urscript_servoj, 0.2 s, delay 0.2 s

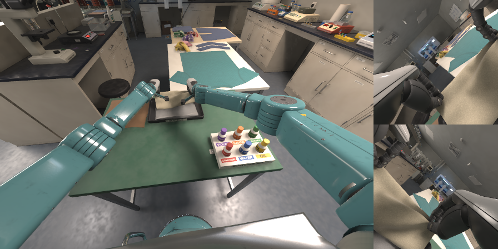R joints 81 15 -92 54 7 -36 82, 766 -116 897, 51 -1 -86, 86 9 51, 1, tips 16 40 123, 21 53 125, 4 60 124. L joints 70 -1 -48 37 4 -35 40, 775 71 895, 42 -1 -91, -90 12 -42, 0, tips 12 -43 122, 19 -49 125, 4 -56 124. Torso joints 283. Base. Head -8 50. Camera 154 -11 1334, 64 -9 -77, -14 -99 0
servoj([1.4074, 0.2609, -1.6022, 0.9393, 0.1223, -0.6332, 1.4291]) # right
rq_move(252) # right
set_thumb([0.016, 0.040, 0.123]) # right
set_index([0.021, 0.053, 0.125]) # right
set_middle([0.004, 0.060, 0.124]) # right
servoj([1.2218, -0.0214, -0.8362, 0.6488, 0.0616, -0.6062, 0.6956]) # left
rq_move(255) # left
set_thumb([0.012, -0.043, 0.122]) # left
set_index([0.019, -0.049, 0.125]) # left
set_middle([0.004, -0.056, 0.124]) # left
set_torso([0.283])
set_base([0.000, 0.000, 0.0000])
set_head([-0.1388, 0.8720])

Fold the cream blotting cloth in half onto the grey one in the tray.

servoj([1.4016, 0.2682, -1.6000, 0.9581, 0.1120, -0.6440, 1.4355]) # right
rq_move(255) # right
set_thumb([0.017, 0.052, 0.119]) # right
set_index([0.020, 0.044, 0.121]) # right
set_middle([0.004, 0.059, 0.123]) # right
servoj([1.2051, -0.0094, -0.8366, 0.6837, 0.0524, -0.6209, 0.7037]) # left
set_thumb([0.017, -0.055, 0.118]) # left
set_index([0.020, -0.038, 0.121]) # left
set_middle([0.004, -0.054, 0.123]) # left
set_head([-0.1412, 0.8718])
